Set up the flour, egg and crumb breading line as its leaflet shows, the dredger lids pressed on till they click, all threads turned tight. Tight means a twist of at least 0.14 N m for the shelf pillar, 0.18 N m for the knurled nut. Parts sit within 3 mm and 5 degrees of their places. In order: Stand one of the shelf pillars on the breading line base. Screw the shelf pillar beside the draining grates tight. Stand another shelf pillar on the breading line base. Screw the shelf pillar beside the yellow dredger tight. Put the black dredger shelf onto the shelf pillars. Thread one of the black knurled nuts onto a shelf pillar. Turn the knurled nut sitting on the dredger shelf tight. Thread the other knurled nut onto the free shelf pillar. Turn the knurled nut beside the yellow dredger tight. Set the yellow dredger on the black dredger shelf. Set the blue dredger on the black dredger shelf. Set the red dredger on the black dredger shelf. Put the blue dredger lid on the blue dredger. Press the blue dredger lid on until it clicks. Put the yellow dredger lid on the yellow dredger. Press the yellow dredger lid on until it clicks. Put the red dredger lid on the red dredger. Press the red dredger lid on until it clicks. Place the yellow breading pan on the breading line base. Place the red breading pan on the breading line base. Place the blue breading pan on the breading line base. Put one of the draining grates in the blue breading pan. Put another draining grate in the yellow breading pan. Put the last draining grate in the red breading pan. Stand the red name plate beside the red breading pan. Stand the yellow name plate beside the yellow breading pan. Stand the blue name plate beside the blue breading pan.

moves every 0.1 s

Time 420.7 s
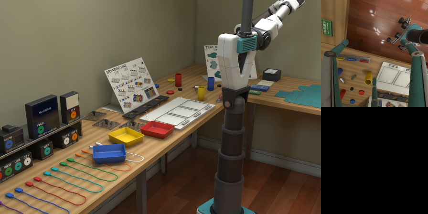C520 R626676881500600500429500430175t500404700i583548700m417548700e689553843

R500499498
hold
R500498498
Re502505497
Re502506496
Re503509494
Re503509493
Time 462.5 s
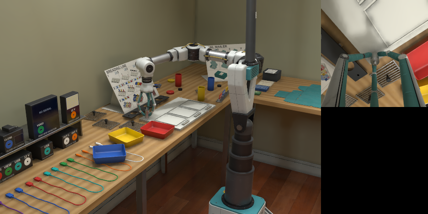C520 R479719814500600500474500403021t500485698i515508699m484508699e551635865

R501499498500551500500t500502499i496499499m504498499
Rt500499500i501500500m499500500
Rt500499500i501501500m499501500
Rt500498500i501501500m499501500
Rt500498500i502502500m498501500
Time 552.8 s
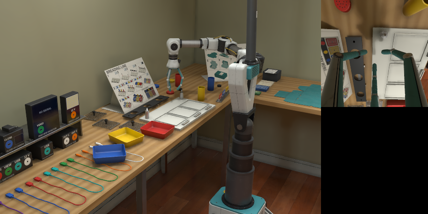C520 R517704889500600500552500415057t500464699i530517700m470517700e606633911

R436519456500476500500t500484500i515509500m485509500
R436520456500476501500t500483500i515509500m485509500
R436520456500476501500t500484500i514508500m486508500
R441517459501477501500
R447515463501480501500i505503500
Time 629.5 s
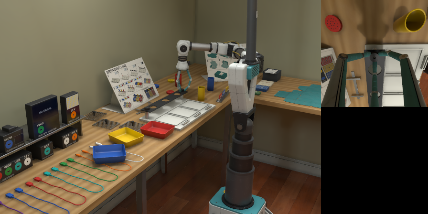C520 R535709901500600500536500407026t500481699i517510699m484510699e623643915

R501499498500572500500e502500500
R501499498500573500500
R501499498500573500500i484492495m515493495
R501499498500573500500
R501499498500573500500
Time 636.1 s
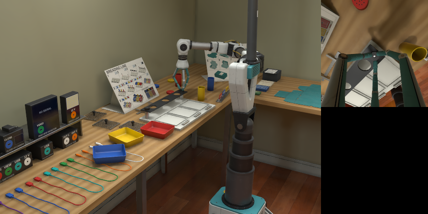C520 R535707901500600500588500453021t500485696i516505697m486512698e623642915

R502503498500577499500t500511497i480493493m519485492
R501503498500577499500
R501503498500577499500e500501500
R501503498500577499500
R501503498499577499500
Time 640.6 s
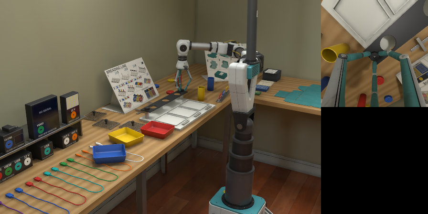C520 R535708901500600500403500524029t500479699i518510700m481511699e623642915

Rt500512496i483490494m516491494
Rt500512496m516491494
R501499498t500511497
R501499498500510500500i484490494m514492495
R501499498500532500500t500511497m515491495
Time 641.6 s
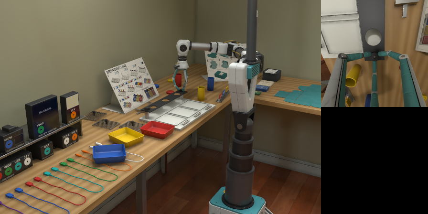C520 R535708901500600499469501595026t500481698i517510699m483510699e623642915

R500499498501576500500
R500499499501575499500i478486491m520489492e500499500
R500499499500575499500t500515495i479487491
R500498499500575500500
R501499499500576500500
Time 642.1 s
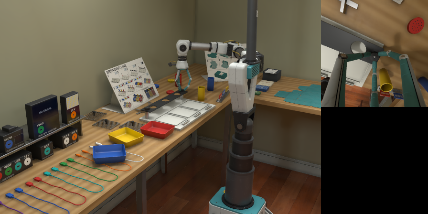C520 R535708901500600499570500571026t500481698i517510699m484510698e622642915

R501499499501576500500
R501499498501576500500t500516495i478486490
R500499498501575500500e500499500
R500499498500575500500
R500498499500575500500
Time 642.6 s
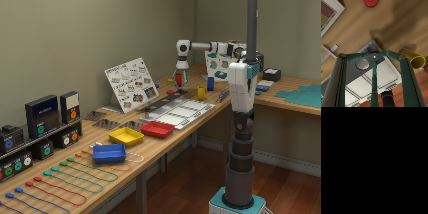C520 R535708901500600500596500471025t500481698i516510699m484510698e623642915

R501499499500576500500
R501499499500576499500
R501499499500576499500i478485491m521488492e500500500
R500498498500575499500
R500498498500575500500
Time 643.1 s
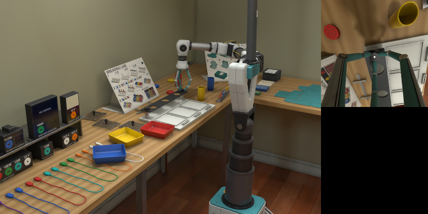C520 R535708901501600499518499402025t500481698i516510699m484510699e623643915

R500499498501575500500
R501499499501576500500
R501499499500576499500e500500500
R500499498500576500500
R500499498500566500500t500509497i487491495m512493496
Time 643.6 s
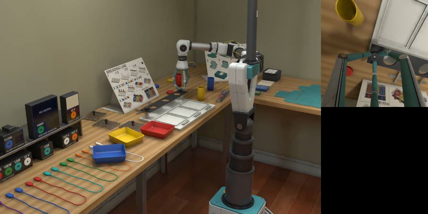C520 R535708901500600500421500438026t500481698i517510699m484510698e623643915

R501499498500544500500t500502500i498498500m502499500
Rt500499500i501500500m499500500
Rt500499500i501501500m499501500
R500499499t500498500i501501500m498501500
Rt500498500i501501500m498501500
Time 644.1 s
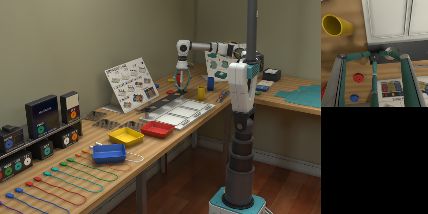C520 R535708901500600499407500463031t500478699i519511699m481511699e623643915

Rt500497500i503502500m497501500
Rt500498500
Rt500498500i503502500m498501500
Rt500498501m498501501
R500498498500491500500t500498501
R500499498500469500500m499501500
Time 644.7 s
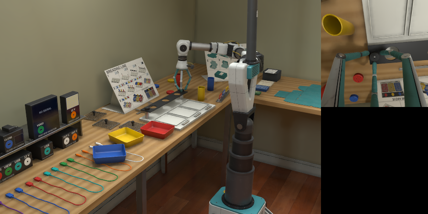C520 R535708901500600499407500462039t500475699i523513700m478513700e623643915

R500499498500447500500t500499500
R500499499500432500500
R500499499500427501500e502498501
R500499499500425501500
R501498499500424501500
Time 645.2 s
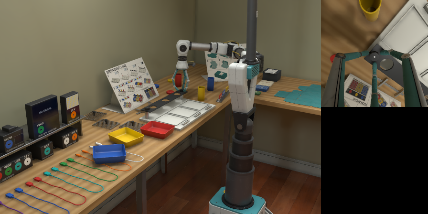C520 R535709901500600499473499404041t500473699i523514700m477514699e623643915

R501498498500424500500
R501498498500425500500
R500499498500425501500
R500499499500425501500e502498500
R500499499500424501500
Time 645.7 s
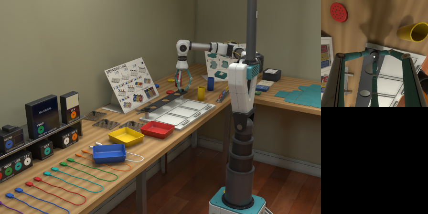C520 R535708901500600499573499432041t500473699i523514700m477514699e623643915

R500498499500424501500
R500499498500425500500
R500499499500425500500
R501499498500425500500
R501498498500424501500
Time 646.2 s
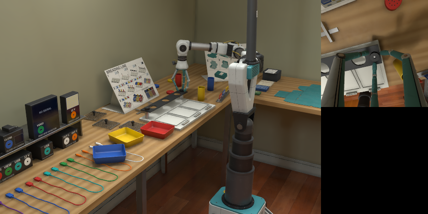C520 R535708901501600499597499522041t500473699i523514700m477514699e622643915

R501498498500424501500e502498500
R500499499500425501500
R500499499500425500500
R500499499500425500500
R501499499500424500500
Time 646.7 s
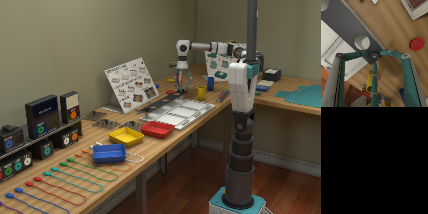C520 R535708901500600500515500599041t500473699i523514700m477514699e623642915

R501498498500425500500
R501498498500425500500e503499501
R500498498500425500500t500504500i496497500m503498500
R500499499499424500500t500505500m504498500
R500499499499433500500t500505500i496497500m504498500
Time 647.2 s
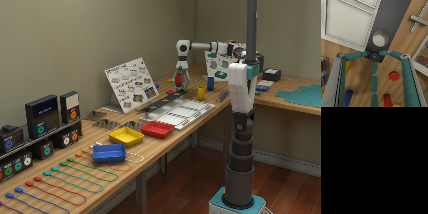C520 R535708901500600500426500567036t500475699i521512700m479513699e623642915

R500499499500456500500t500504500i497498500m504498500
Rt500506498i492496497m507496498
Rt500514496i482490494m517490494
R500498498500498500500t500520493i474486489m524485490
Rt500517495i478488492m521487492
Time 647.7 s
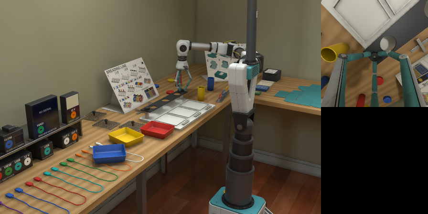C520 R535708901500600500403501524026t500481699i516509699m483510699e622643915

R501498499t500511497i486492495m514491495
Rt500510497i487493495m513491495
R501499499500502500500t500509498i488493496m512492496
R500499499500520500500t500509497
R500499499500544500500e501499500
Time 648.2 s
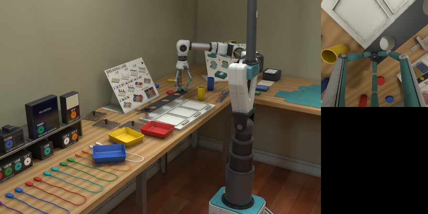C520 R535708901500600499406501534026t500480699i516509699m483511699e623643915

R500499499501563500500
R500499499501572500500t500510497i487493495m513491495
R500499499501574500500t500514496i482491494m516489494
R500499499500575500500t500517495i479489492m520487492
R500498499500576500500i478488491m521486491e501500500
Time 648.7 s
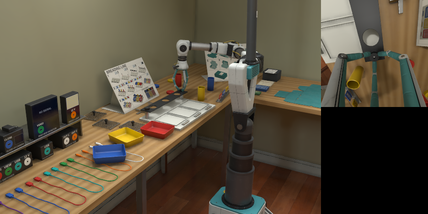C520 R535709901500600500480500598025t500481698i516509699m483510699e623643915

R500498499500576500500i479489492
R500498499500576500500t500516495i480489493m520487492
R500499499500575500500i481489493
R501499499500575499500
R501499499500575499500t500515495i482489493m519487492e501499500
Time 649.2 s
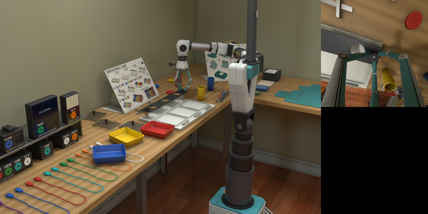C520 R535708902500600499578500563025t500481698i516509699m483510699e623643915

R501499499501575499500
R501499499501575500500i482490493
R501499499501576500500i481489493m520487492
R501499499500576500500
R501499499500576500500
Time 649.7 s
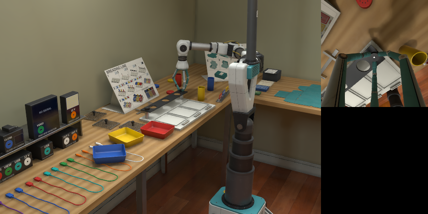C520 R535709902500600500595500470025t500481698i516509699m483510699e623643915

R501499498500575500500e500499500
R501499498501575499500
R500498498500575499500
R500499498500576499500
R500499498500576500500
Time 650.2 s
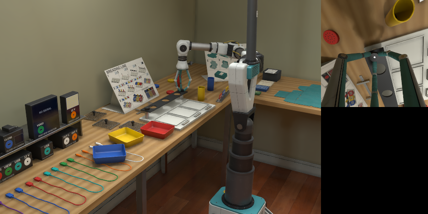C520 R535709901501600499507499400025t500481698i516509699m483510699e623643915

R501499498501575500500
R500499498501575500500e500500500
R500499498500575500500
R500499499500574500500t500513496i484490493m517488493
R500499499500556500500t500505499i493496498m507495498
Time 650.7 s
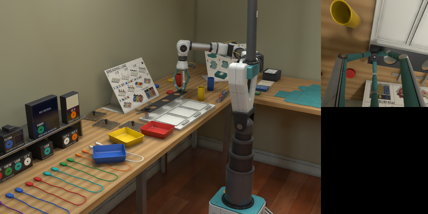C520 R535709901500600500416500446026t500481698i516509699m483510699e623643915

R500499499500533499500t500499500i500501500m499500500
Rt500499500i500501500m499500500
Rt500499500i501501500m498501500
Rt500498500i501501500m498501500
Rt500496500i503502500m497502500
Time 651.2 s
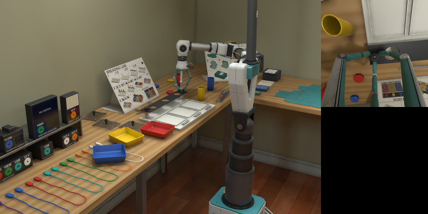C520 R535709901501600499407500463032t500478699i519511699m481512699e622643915

hold
R501498498t500499500i504502500m498501500
Rt500499500m498500500
R501498498500498501500i502501500
R500498499500481501500t500498501
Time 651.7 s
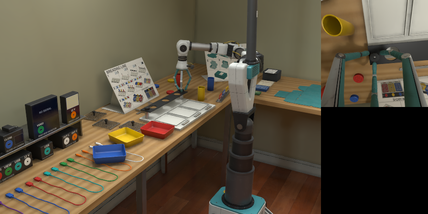C520 R535709901501600499407500463039t500475699i523513699m477513699e623643915

R500499499500458500500
R500499499500438500500e499498500
R500499499500429500500
R500498499500427501500
R500498499500426501500
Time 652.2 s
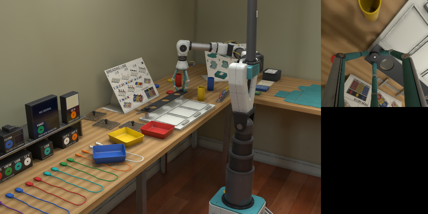C520 R535709902500600499471499404040t500473700i523513699m477513699e623643915

R500499498500426501500
R500499498500426500500
R500499498500426500500e500499500
R500498499500426500500
R500498499500426501500
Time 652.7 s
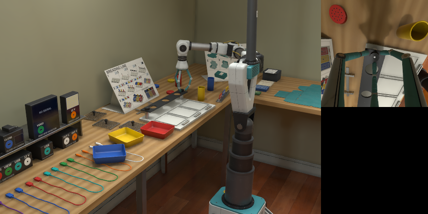C520 R535709902501600499570499429040t500473700i523513699m477513699e622643915

R501499499500426501500
R501499498500426501500
R501499498500426501500e501499500
R500498498500426500500
R500498499500426500500
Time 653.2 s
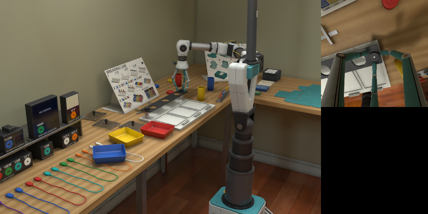C520 R535709901500600499599500517040t500473700i523513699m477513699e623643915

R500499499500426500500
R501499499500426501500
R501499498500426501500
R501499498500426501500e504498501
R500499498500426500500
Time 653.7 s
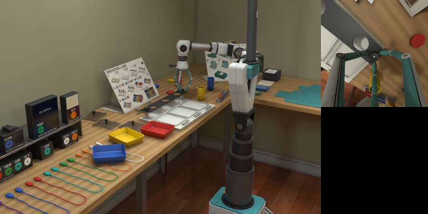C520 R535709901500600500522500598040t500473700i523513699m477513699e623643915

R500498499500426500500
R500498499500426500500
R500498499500426500500t500502500i499500500m501500500
R501499499500426500500t500505500i496498500m504498500
R500499499500428500500t500505500
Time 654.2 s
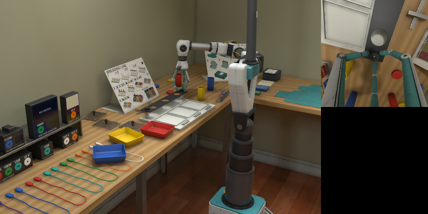C520 R535709902500600500425500566035t500477700i521512699m479512699e623643915

R500499498500445500500t500505500i496498500e502499500
R500499498500468500500t500504500i496498500m503498500
R500498498i496498500m503498500
Rt500504499i496497499m503498499
Rt500512496i486491495m513492495
